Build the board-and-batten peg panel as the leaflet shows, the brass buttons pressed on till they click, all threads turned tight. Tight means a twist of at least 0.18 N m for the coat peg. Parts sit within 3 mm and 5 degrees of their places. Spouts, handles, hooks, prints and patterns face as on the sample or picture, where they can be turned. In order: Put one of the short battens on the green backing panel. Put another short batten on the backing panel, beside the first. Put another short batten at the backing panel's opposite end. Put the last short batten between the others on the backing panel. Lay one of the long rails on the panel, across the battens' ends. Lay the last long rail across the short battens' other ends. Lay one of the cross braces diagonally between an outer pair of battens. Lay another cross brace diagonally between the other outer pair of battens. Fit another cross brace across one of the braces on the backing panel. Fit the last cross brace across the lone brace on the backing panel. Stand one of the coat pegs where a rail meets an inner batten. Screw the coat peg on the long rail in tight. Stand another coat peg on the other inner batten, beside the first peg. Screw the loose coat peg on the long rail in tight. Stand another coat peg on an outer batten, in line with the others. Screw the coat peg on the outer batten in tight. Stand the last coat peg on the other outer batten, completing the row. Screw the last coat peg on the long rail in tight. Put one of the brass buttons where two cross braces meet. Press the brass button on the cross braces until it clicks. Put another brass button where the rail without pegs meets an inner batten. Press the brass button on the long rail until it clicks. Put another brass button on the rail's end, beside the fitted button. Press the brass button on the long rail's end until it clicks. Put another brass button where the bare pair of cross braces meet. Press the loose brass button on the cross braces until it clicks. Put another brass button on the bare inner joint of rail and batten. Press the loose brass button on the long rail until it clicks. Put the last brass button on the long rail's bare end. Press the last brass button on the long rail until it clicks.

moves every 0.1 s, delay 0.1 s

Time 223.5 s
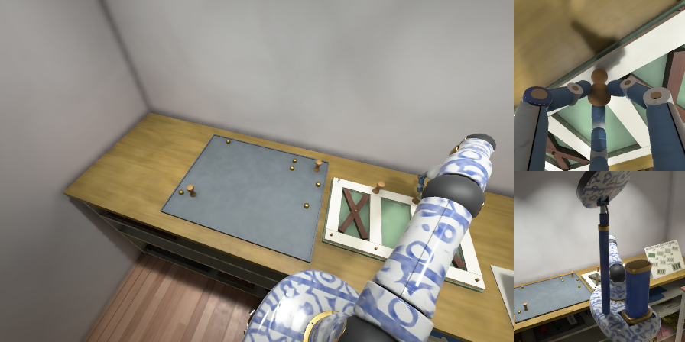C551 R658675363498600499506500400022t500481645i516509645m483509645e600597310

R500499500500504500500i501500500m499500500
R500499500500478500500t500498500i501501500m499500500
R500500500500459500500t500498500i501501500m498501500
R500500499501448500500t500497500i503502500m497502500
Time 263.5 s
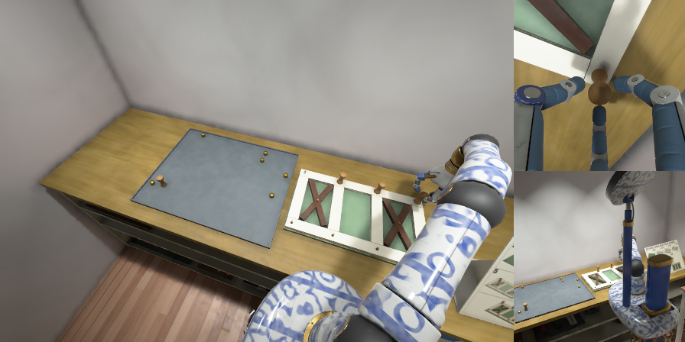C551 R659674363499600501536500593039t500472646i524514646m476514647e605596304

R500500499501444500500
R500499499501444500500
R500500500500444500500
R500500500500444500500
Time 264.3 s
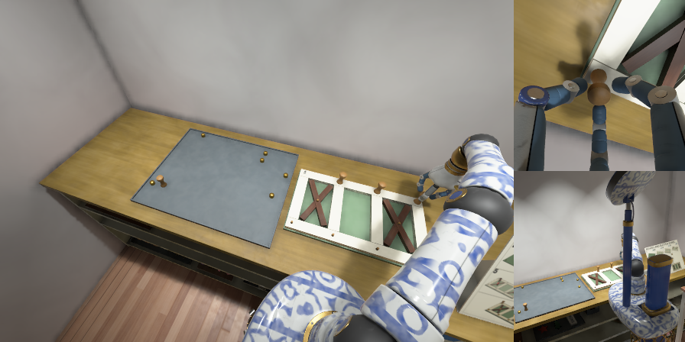C551 R659674363498600500404498528030t500477647i521512647m481511647e608597302

R500500500500487500500t500506497i492496496m509495495
Rt500511494i487492492m517492490
Rt500514494i484490491m519490490
R500499499500505500500t500508496i490494495m512494494
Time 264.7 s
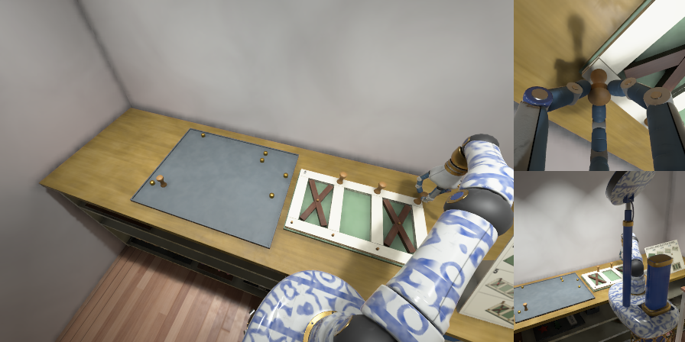C551 R659674363498600500400498508022t500481646i517510645m483509646e608598301

R500499499500524500500e501498498
R500499499500544500500
R500499499499554500500t500510496i489494494m513493493
R500499500499556500500t500511495i487492493m515491492
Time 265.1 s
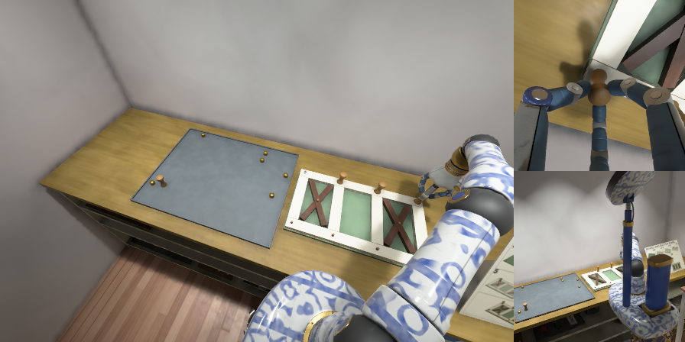C551 R659674363498600501413498549022t500481645i517509645m483510646e608597301

R500499500499557500500t500512495i485491492m517490491
R500499499499556500500
R500499499499556500500
R500499499499556500500t500512494
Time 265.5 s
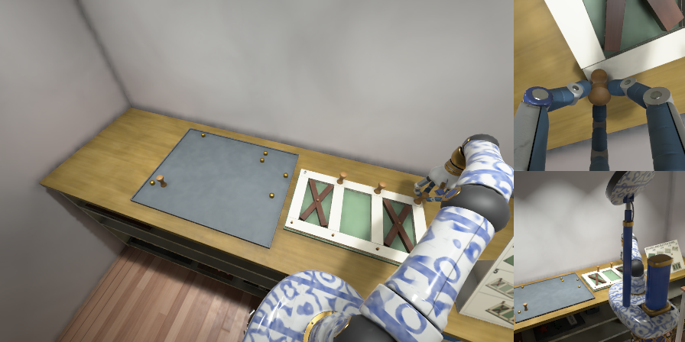C551 R659674362498600500478499598022t500481645i517509645m484510645e606596303

R500499500499557500500
R499499500499557500500
R499499500500557500500
R500499500500556500500
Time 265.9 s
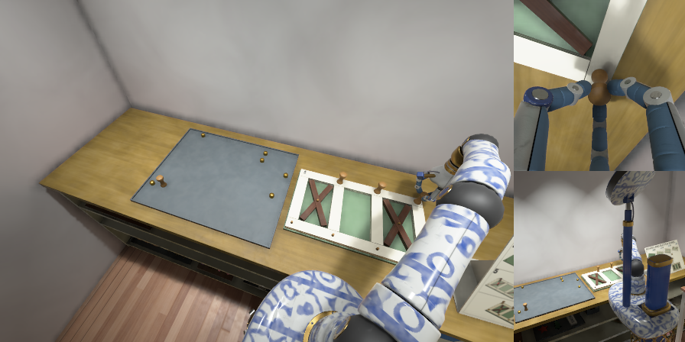C551 R659674362498600500558501582022t500481645i517509645m484510645e605596304

R500499500499557500500
R500499500499556500500
R499499500500556500500i484493492m515490491
R499499500500556500500
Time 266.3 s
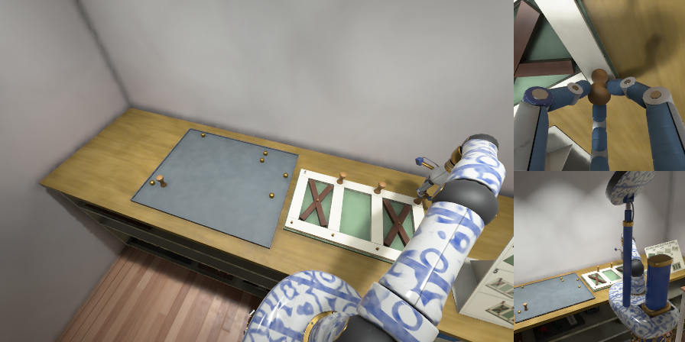C551 R659674362498600500599502512022t500481645i517509645m484509646e603596306

R500499500499557500500
R500499500499557500500
R500499500500557500500
R500499500500557500500
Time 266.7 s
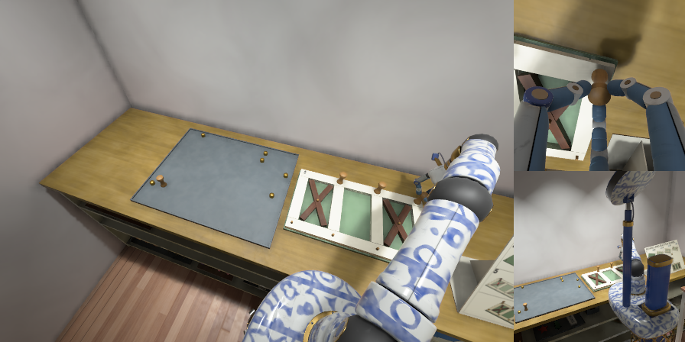C551 R659674362498600500575501434022t500481645i517509645m484509646e602596308

R500499500499556500500
R500499500499554500500t500510496i488494494m512492494
R500499500500545500500t500503499i496498498m504497498
R500499500500531500500t500499500i501500500m499500500
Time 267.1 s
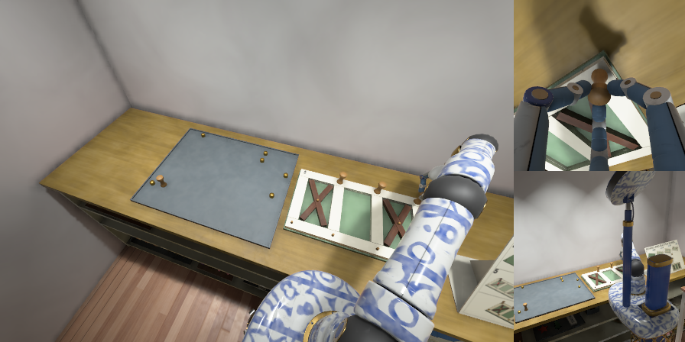C551 R659674362498600500505500400022t500481646i517509645m483509646e600597309

R500499500500504500500t500499500i501501500
R500499500500478500500t500498500i501501500m499500500
R500500500500459500500t500498500i502501500m499501500
R500500500501448500500t500496500i503502500m497502500
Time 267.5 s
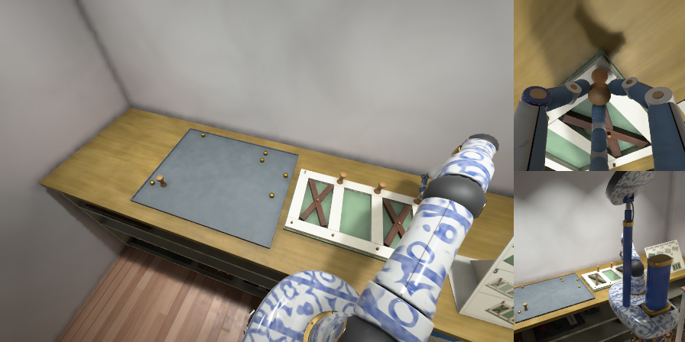C551 R659674363498600500511500401026t500479646i518511646m481510646e600597309

R500500499501444500500i503501500
R500499499500444500500m497502500
R500500500500443500500t500498500i502501500m497502500
R500500500501443500500
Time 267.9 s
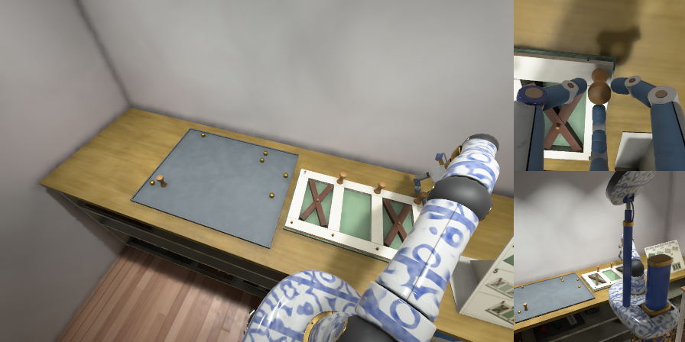C551 R659674363499600500580501440033t500475646i521512646m478512646e602596308

R500500499501444500500t500498501i502501501
R500500499501444500500
R500500500500443500500i501501501
R500500500500444500500
